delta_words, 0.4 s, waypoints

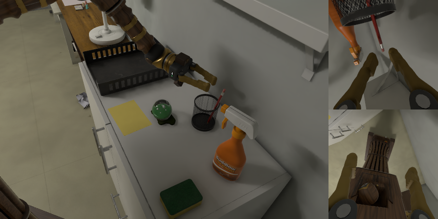R -248 201 185, 0 100 0, -31 0 -95, 100. L 142 431 571, 78 9 -61, 62 0 79, 24. Camera 600, 1 69 72, 100 -2 0

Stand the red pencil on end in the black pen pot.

R right 0 tipaway 0 L left 63 up 11 away 48 tipaway 0
